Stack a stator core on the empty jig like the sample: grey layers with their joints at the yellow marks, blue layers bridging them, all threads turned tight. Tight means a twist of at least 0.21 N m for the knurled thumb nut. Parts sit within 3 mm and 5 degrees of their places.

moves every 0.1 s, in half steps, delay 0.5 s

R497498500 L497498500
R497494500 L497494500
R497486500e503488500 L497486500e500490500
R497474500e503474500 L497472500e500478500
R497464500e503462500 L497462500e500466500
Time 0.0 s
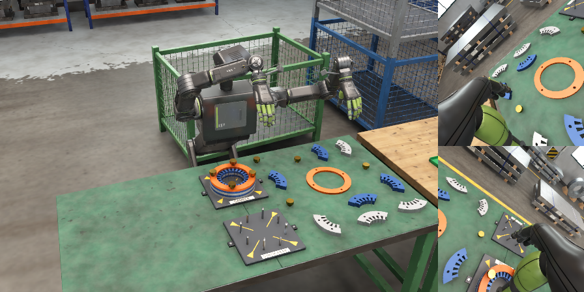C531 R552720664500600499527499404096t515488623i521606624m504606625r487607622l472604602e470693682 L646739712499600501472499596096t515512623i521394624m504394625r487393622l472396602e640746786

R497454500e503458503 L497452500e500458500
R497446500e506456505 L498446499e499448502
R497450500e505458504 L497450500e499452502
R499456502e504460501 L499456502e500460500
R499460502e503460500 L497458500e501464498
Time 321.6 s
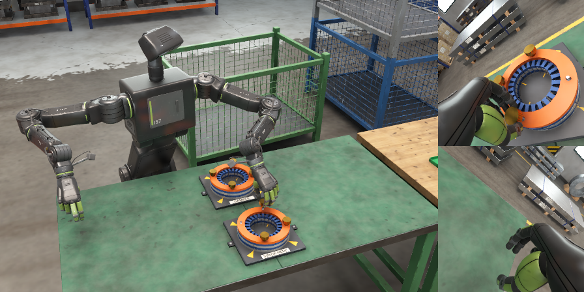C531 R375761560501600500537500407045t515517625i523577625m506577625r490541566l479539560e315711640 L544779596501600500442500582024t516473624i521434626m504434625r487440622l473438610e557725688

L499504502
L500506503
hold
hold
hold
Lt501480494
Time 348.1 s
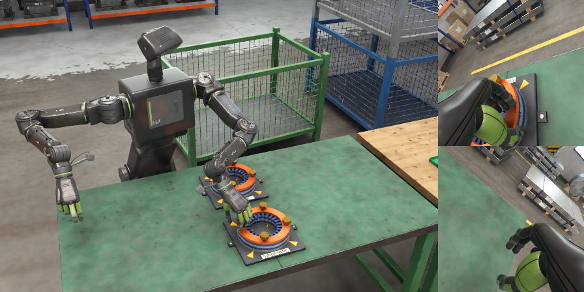C531 R374762560501600500537500407045t515517625i523577625m506577625r490541566l479539560e314711641 L522781569500600501424500565034t515478625i521430625m504429626r488428621l472425609e534732658

L427498437t501500500i501507499
L438498431i502515499
L495498451m502511498e471486472
L560496483i501501500r501508499e515484505
L587496525i500498500e548494536
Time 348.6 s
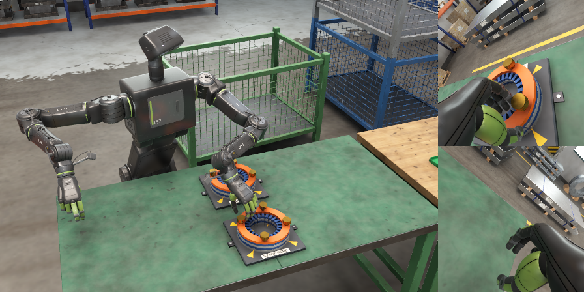C531 R376761561500600500537500407045t515517625i523577625m506577625r490541566l479539560e315711640 L521781581501600500423500564040t514478624i519418626m504428626r488427622l472425609e537734662

L568500559m500499500
L515502574r500499500
L472504569t491494499r500499500
L436502519t496496499
L431498469t499499500e454498452
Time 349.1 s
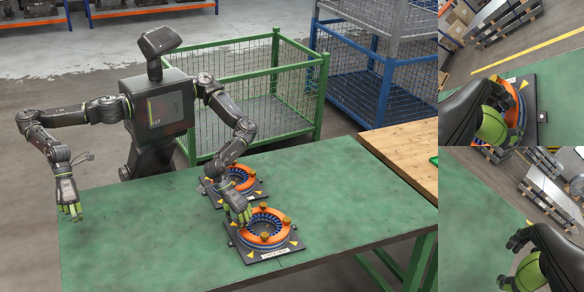C531 R374762560501600500537500407045t515517625i523577625m506577625r490541566l479539560e314710641 L521781569500600501424500565034t515478624i521429625m504428625r487427621l472425609e534731658

L427498437i501507500e436490437
L440498429i502515499e435488441
L495498451m502512498r501502500
L560498483i501501500m500505499r502509499
L586496526i500498501m500501500r500503500
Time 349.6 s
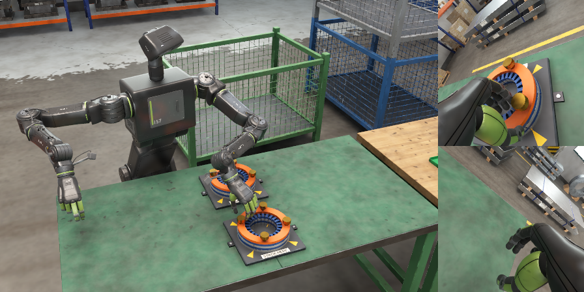C531 R376761561500600500537500407045t515517625i523577625m506577625r490541566l479539560e315711640 L521782581501600500423501564041t515478624i518418626m504427625r487427621l472425609e537734662

L568500559
L517502573r500499500
L472502566e523510528
L435500517t496496500e485502487
L430498468t499499500
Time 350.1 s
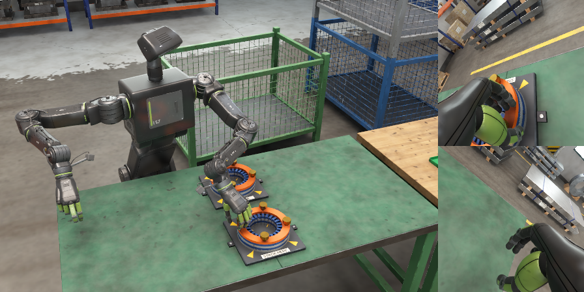C531 R374762560501600500537500407045t515517625i523577625m506577625r490541566l479539560e314711641 L519782568500600501424499565034t515478624i521430625m504429625r488427622l472425609e531732656

L427498437i501507499
L438498431i503515499
L495498451i501508499m502511498
L560498483i501501500m500504499r502508499
L586498526i500498500m500501500r500503500e549496538
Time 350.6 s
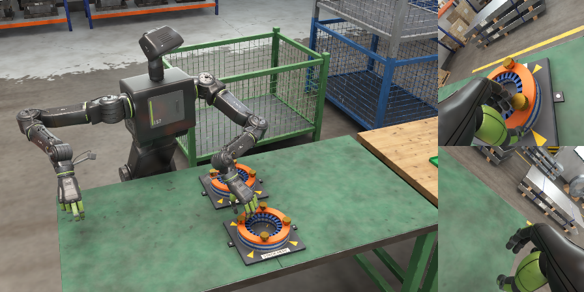C531 R376761561500600500537500407045t515517625i523577625m506577625r490541566l479539560e315711640 L522782582501600500423500564039t515479624i519422626m504428625r488427622l472425609e540734665

L567500560m500499500r500501500e562500554
L517502573
L472502566r500499500
L435498517t497497499
L430496468t500499500
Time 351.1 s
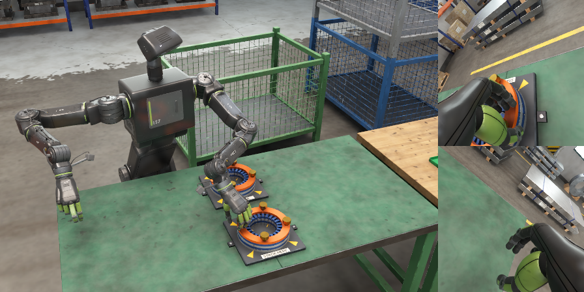C531 R374762560501600500537500407045t515517625i523577625m506577625r490541566l479539560e314711641 L522782569500600501424500565034t515478624i521430625m504428625r488427621l472425609e534732659

L427496437i501507499
L437496432i501515499
L483496456i500509499m502511498e471488472
L535496490t500498500m500500499r502502499l500502500e515486505
L553496527t500492499m500501500r500502499e539500531
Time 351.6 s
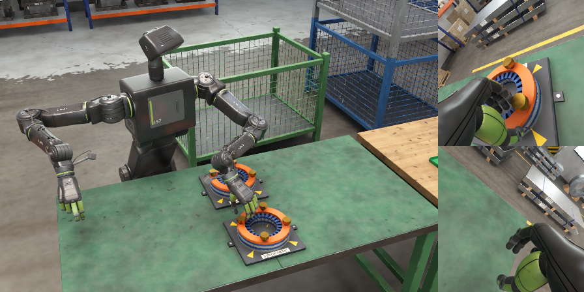C531 R376761561500600500537500407045t515517625i523577625m506577625r490541566l479539560e315710640 L522782582501600500423500564039t515479624i520421626m504427625r488427622l472425609e540734665

L536496547t501483496i500505499m500503499r500502500l500502500e539508537
L515498534t500501500i500499500m500504500r500505500e523504522
Lt500498499i500501500m500500501r500507500l500504500
Lt498506501i500500501m500501501r500503500l500501500
Lt499498500m500501500r500504500l500503500
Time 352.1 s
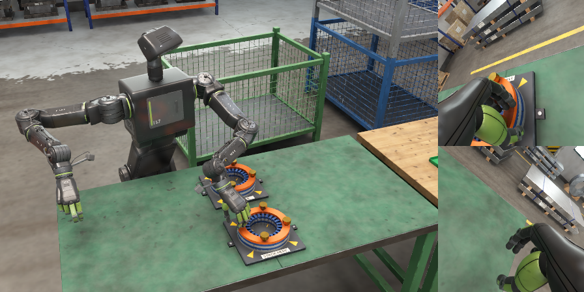C531 R374762560501600500537500407045t515517625i523577625m506577625r490541566l479539560e314711641 L519782570500600501424500565034t515477624i521431625m504426625r487424622l472426609e534733658

Lt500486497i500506499m500503499
Lt502473491i499514496m500506498
Lt504466485i499520494m500509497
Li499520493
Lt504466484i499523492m501511496r500503500l500502500
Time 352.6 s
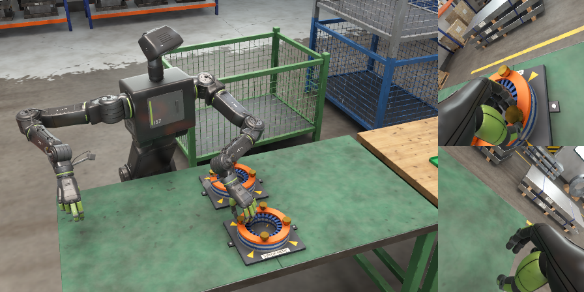C531 R375761560501600500537500407045t515517625i523577625m506577625r490541566l479539560e315711640 L522782576500600500424500565029t516474624i521430625m504428625r487431621l472429609e537733662

Lt504466484l500503500
hold
hold
L503498503500516500500
L503498503500532500500
L502498501500540500500
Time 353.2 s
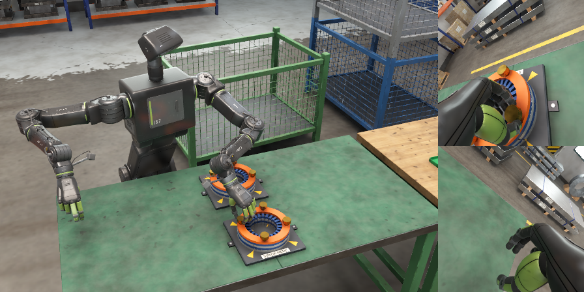C531 R375761560501600500537500407045t515517625i523577625m506577625r490541566l479539560e315711640 L522782576500600500424500565023t516469623i521430625m504431625r487435621l472432609e537733662

L502498501500540500500
L500498500500540500500t498465484m501509497
L498498499500540500500
L498498499500530500500
L498498499500520500500t495466484i501524492
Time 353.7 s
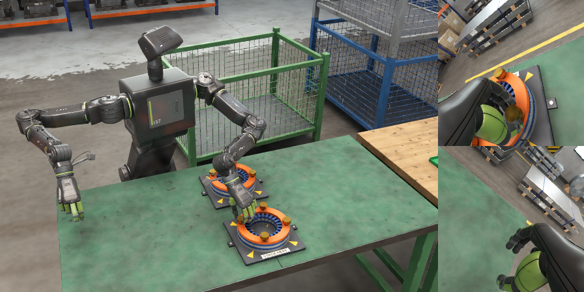C531 R375761561501600500537500407045t515517625i523577625m506577625r490541566l479539560e315711640 L522782576500600500438500578023t520469623i520430625m504432624r487436621l472434609e540733665

L498498499499516502500
L502498501500498500500t494465483
hold
Lt493466484
hold
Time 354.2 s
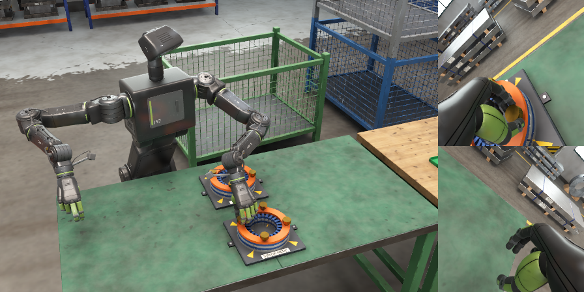C531 R375761561501600500537500407045t515517625i523577625m506577625r490541566l479539560e315711640 L522782576500600501462499593022t521469623i520430625m504433624r487436621l472434609e544732669

hold
Lt498474490i500518495m501507498
Lt497491498i500506499m500502500
Lt500501500i500499500m500499500r500499500l500499500
L499498502t499503500i500497500m500497500r500496500l500496500
Lt499504500i500495500m500495500r500494500l500494500
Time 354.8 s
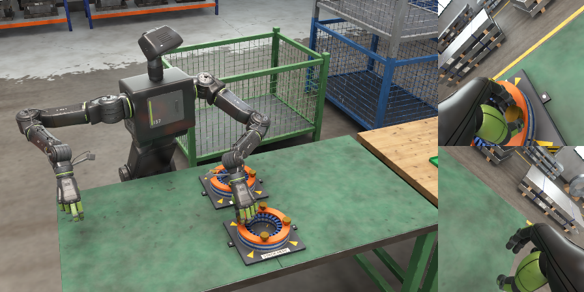C531 R375761561500600500537500407045t515517625i523577625m506577625r490541566l479539560e315711640 L522782577500600501461499592023t521469624i521430625m504433625r487436621l472434609e544732669

Lt497513500i500490500m500489500r500489500l500487500
Lt496512500i500495500m500493500r500490500l500490500
Lt496508500i500499500m500497500
Lt497502500
L500496503
L500492503
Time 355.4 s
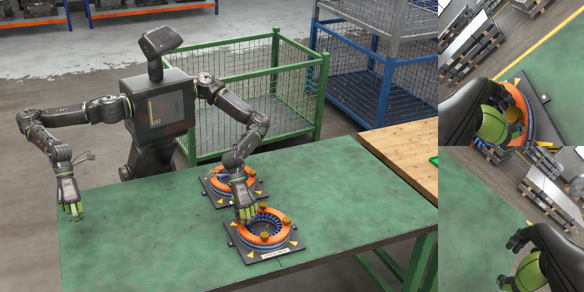C531 R375761560501600500537500407045t515517625i523577625m506577625r490541566l479539560e315711640 L522782576500600501462499592032t520474624i521425626m504428625r487431621l472429609e544732669

L502476501
L502462501
L500460503
L500464503
L502476504
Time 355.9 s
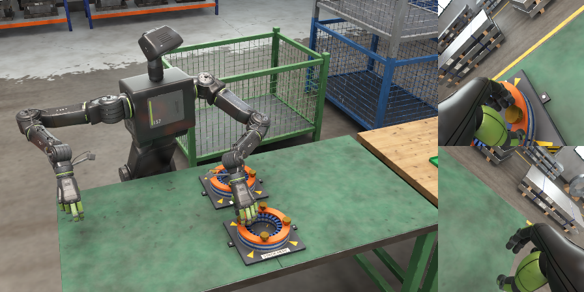C531 R375761560501600500537500407045t515517625i523577625m506577625r490541566l479539560e315711640 L522781576500600501462499592047t516484624i521422626m504423625r487422621l472421609e544732669

hold
hold
hold
B500500497
B500502488
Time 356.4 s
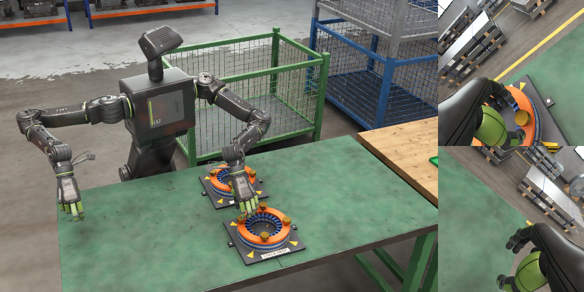C531 R375761560501600500537500407045t515517625i523577625m506577625r490541566l479539560e315711640 L522772576500600501462499592047t516484624i521422626m504423625r487422621l472420609e545729668

B500504475
B500505462
B500507451
B499508442
B499509434
B500510429
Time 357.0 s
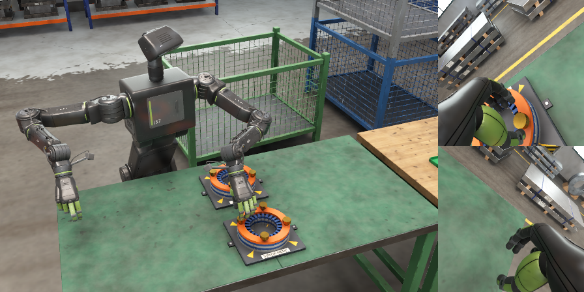C531 R371762563500600500533500406045t515517625i523577625m506577625r490541566l479539560e313711645 L518773573500600501465499594046t515484624i521422626m504423625r487422621l472420609e545728664

B500511426
B500511427
B500510429
B500509433
B500508439
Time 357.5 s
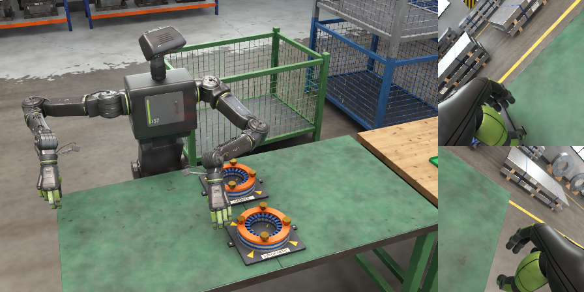C531 R346761584501600500511500401045t515517625i523577625m506577625r490541566l479539560e309711677 L492772560501600501488499599046t515484624i521422626m504423625r487422621l472420609e538729642

B500507448
B500506459
B500504472
B500502485
hold
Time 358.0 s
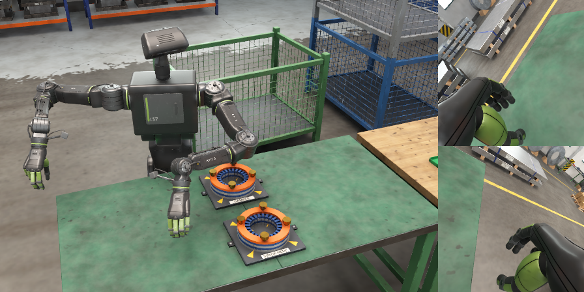C531 R324761613501600500484500401045t515517625i523577625m506577625r490541566l479539560e313711713 L459773552501600501514499599046t515484624i521422626m504423625r487422621l472420609e525728619

hold
hold
hold
hold
L531498503500494500500
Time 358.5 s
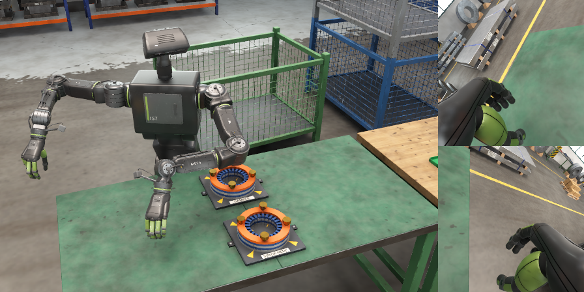C531 R318761625500600500475500403045t515517625i523577625m506577625r490541566l479539560e316711725 L446773551501600501524499597046t515484624i521422626m504423625r487422621l472420609e519728611

L564498503500488500500
L590498504499486502500
L607498505499482502500
L612496505500480500500e572494533
L611496503500480500500e568490535
L610498505502480501500e565490538
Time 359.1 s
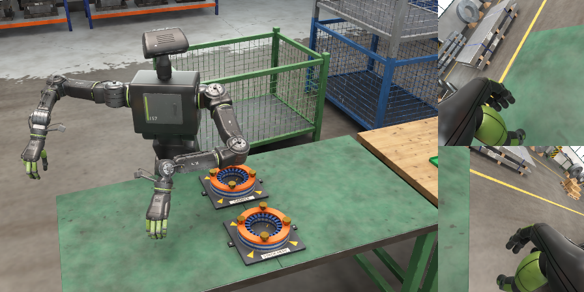C531 R318762624500600500475500403045t515517625i523577625m506577625r490541566l479539560e316711725 L451772551501600501520499598046t515484624i521422626m504423625r487422621l472420609e524729613

L610498505502480501500e562488541
L611496503500480500500
L614496503500480500500
L612498505500480500500
L612498505500480500500
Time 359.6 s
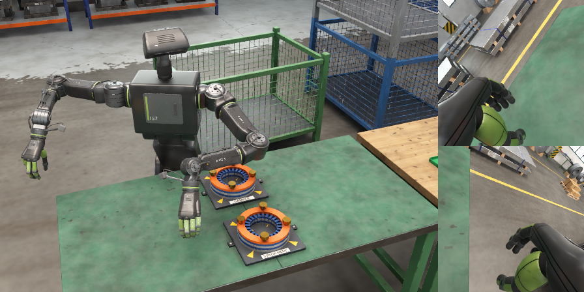C531 R318761624500600500475500403045t515517625i523577625m506577625r490541566l479539560e316711725 L477772551501600500505500600046t515484624i521422626m504423625r487422621l472420609e540728621

L612498505500480500500
L612498505500480500500
L608498504500482500500e531482537
L600498504500482500500
L574504503500486500500
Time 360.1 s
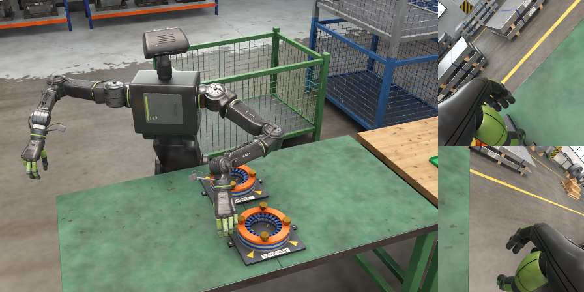C531 R318761624500600500475500403045t515517625i523577625m506577625r490541566l479539560e316711725 L510772552500600500484500599046t515484624i521422626m504423625r487422621l472420609e558725635

L546512502500492500500
L520508501
L506502502
L500498503498500499500
hold
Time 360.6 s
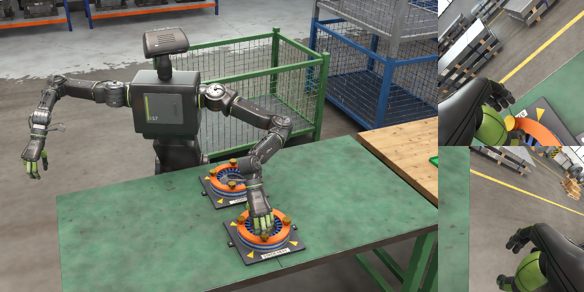C531 R318761624500600500475500403045t515517625i523577625m506577625r490541566l479539560e316710725 L539772553500600500466500594046t515484624i521422626m504423625r487422621l472420609e566722645

hold
hold
hold
hold
L499498502
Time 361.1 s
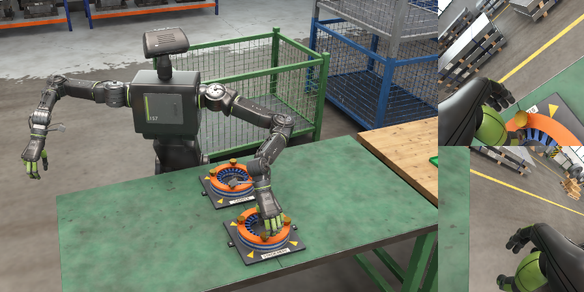C531 R318761624500600500475500403045t515517625i523577625m506577625r490541566l479539560e316710725 L543773553500600500464500593046t515484624i521422626m504423625r487422621l472420609e566722646

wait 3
L500514500t500496500i500502500r500501500l500501500
L502528501t500492499i500505499m500502500
L502530501t500497500i500502500m500501500
L502526501t499502500i500499500
L500514503
hold
hold
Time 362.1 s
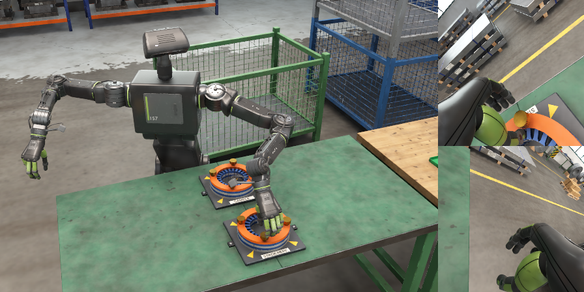C531 R318761624500600500475500403045t515517625i523577625m506577625r490541566l479539560e316710725 L543775553500600500464500593045t516483624i521423626m504423625r487422621l472421609e566722646

hold
L502502504t500496500i500505500m500504500r500505500l500505500
L503506505t500490500i500511500m500510500r500511500l500511500
Lt500489500i500512500m500511500r500512500l500512500
Lt500490500i500506500m500511500r500510500
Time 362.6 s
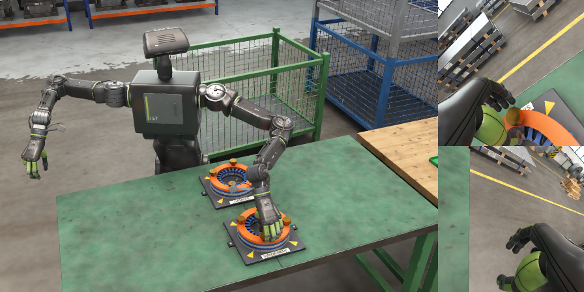C531 R318761624500600500475500403045t515517625i523577625m506577625r490541566l479539560e316710725 L543780553500600500464500593043t515482624i521424625m504424625r487423621l472421609e566724646

Lt500496500i500502499m501500500r500505500l500505500
Lt501488496i500510497m500502498
Lt503474490i499518495m500506497
Lt504465484i499525492m500511496
hold
Lt505465484i499527491m501513496r500502500l500502500
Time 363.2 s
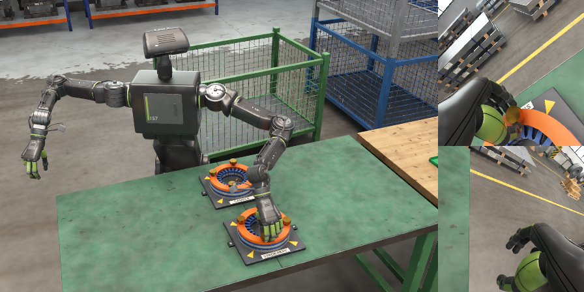C531 R318761624500600500475500403045t515517625i523577625m506577625r490541566l479539560e316710725 L543781554500600500464500593026t515473625i521431626m504434626r487437622l472434609e566724646

hold
Li497526491
L500498500502502501500
L500498500502516501500t504466485i497525491m501512495
L502500501500532500500
L500500503500538500500t504468486i498524492m501511496
L499500502500538500500t501468486i498523492m501509496
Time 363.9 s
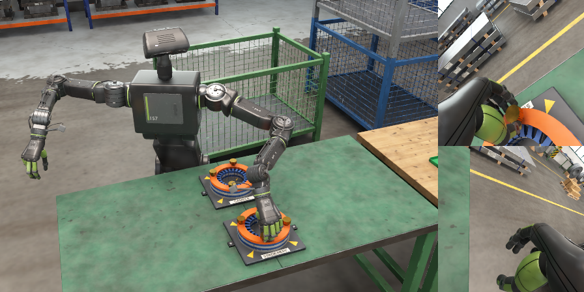C531 R318761624500600500475500403045t515517625i523577625m506577625r490541566l479539560e316710725 L543781554500600500464500593022t515470624i524432626m504434625r487440622l472438609e566724646

L499500502500540500500t499469487
L499500502500540500500t497470487m501508497
L496500502500540500500t495470487
L496500502501538498500
L496500502501530498500
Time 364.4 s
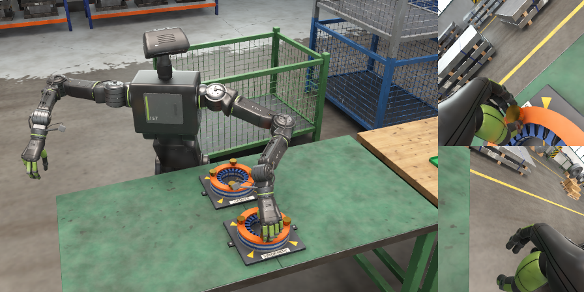C531 R319761625500600500475500403045t515517625i523577625m506577625r490541566l479539560e316710725 L544781554500600500486500599022t520470624i521431626m504436625r487440622l472438609e568723649

L495500503502520501500t492470487
L495500503502516501500
L499498502498496499500t490470487
hold
hold
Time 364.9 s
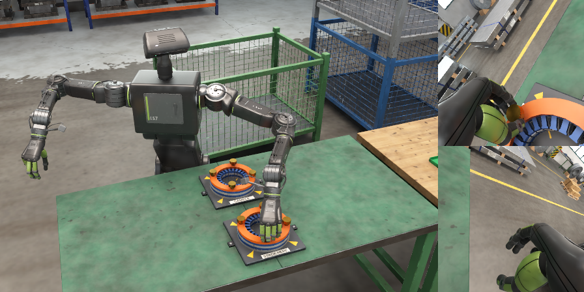C531 R319761624500600500475500403045t515517625i523577625m506577625r490541566l479539560e316710725 L544781554500600500520500598021t523470624i521431626m504437625r487440622l472438609e568723649

Lt489470487
hold
Lt495485495i500513497m501504498
L500496500t501500500i500501500m500501500
Lt500502500i500498500m500498500r500498500l500498500
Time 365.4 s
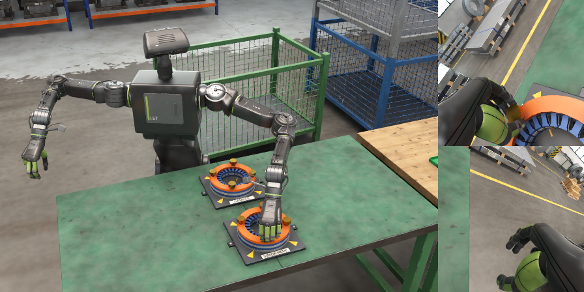C531 R318761625500600500475500403045t515517625i523577625m506577625r490541566l479539560e316711725 L544781554500600499522501597021t522470624i521431626m503437625r487440622l472438609e568723649

Lt499503500i500496500m500495500r500495500l500495500
Lt497510500i500491499m500489500r500487500l499486500
L500498503500500500500t494512500i500493499m501487500l499485500
Lt494508500i500497499m501492500r500490500l501489500
Lt496502500i500501500m500498500l501496500
L502498501m500501500r500497500
L502496501
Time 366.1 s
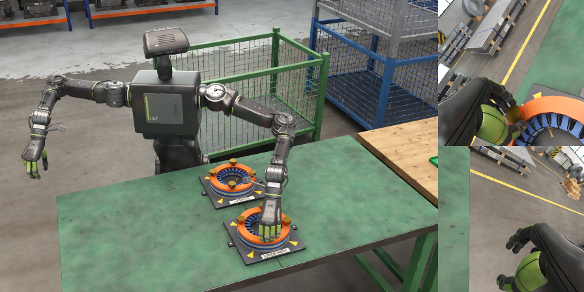C531 R318761624500600500475500403045t515517625i523577625m506577625r490541566l479539560e316710725 L544781553500600499523501597033t522476624i521426626m503431625r487434622l472432609e568723649

L500482503t499500500
L500456506
L506436518500498500500
L511428539502496501500
L517432563500494500500
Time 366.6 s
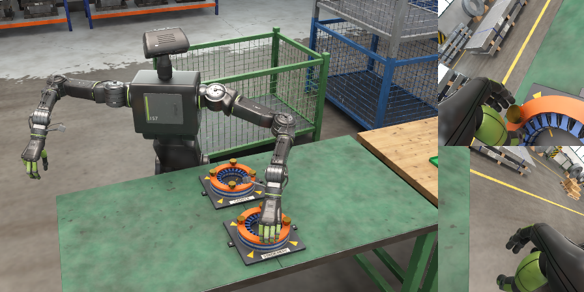C531 R318761624500600500475500403045t515517625i523577625m506577625r490541566l479539560e316710725 L544781554500600499523501597044t516483624i521423626m504424625r487423622l472421609e568723649

L522450585500490500500
L525466596502490501500
L525472599500490503500
L527472597500490503500
L525476596502490501500
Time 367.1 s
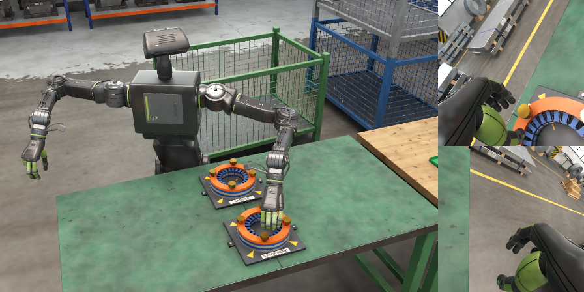C531 R318761624500600500475500403045t515517625i523577625m506577625r490541566l479539560e316710725 L546765561501600499520501598044t515483624i521423626m504424625r487423622l472421609e573716657

L521478582502492501500e499458584
L517484563502494501500e496474568
L510490538502496501500
L504496514
hold
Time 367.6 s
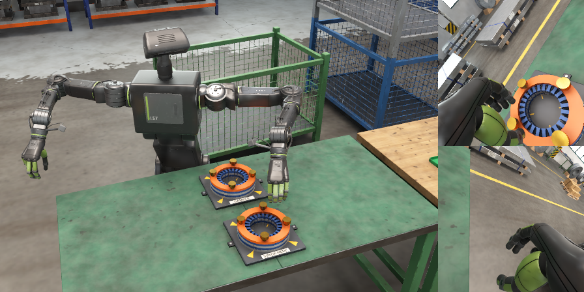C531 R319761625500600500475500403045t515517625i523577625m506577625r490541566l479539560e316710725 L553757588501600499510501599044t515483624i521423626m504424625r487423622l472421609e578702684

hold
hold
hold
hold
L501498498
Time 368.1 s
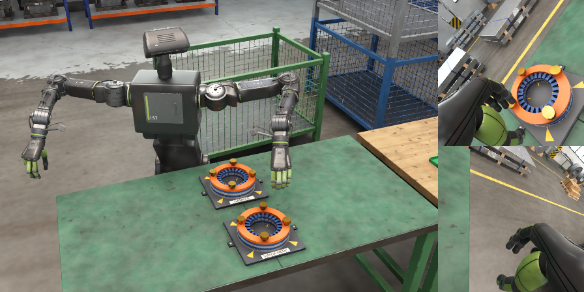C531 R318761625500600500475500403045t515517625i523577625m506577625r490541566l479539560e316710725 L555755598500600499507501600044t515483624i521423626m504424625r487423622l472421609e577698694

hold
hold
L501500498
hold
hold
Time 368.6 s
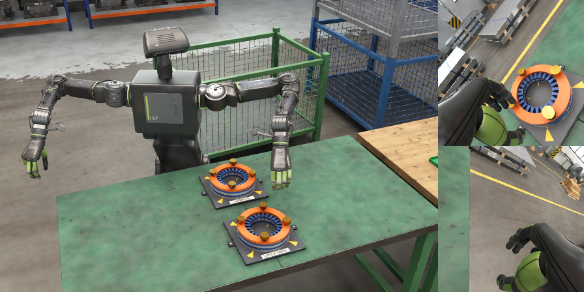C531 R318761625500600500475500403045t515517625i523577625m506577625r490541566l479539560e316710725 L555755597500600500507500600044t515483624i521423626m504424625r487423622l472421609e577698694

hold
hold
hold
hold
hold
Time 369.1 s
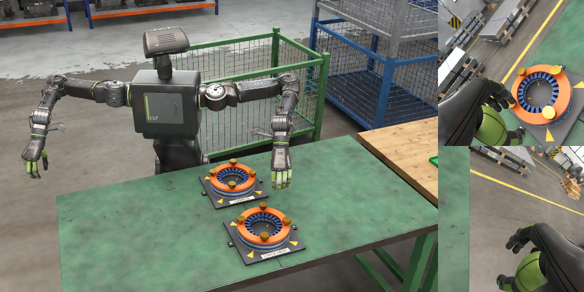C531 R318761625500600500475500403045t515517625i523577625m506577625r490541566l479539560e316710725 L556755597500600500507500600044t515483624i521423626m504424625r487423622l472421609e577698694

done
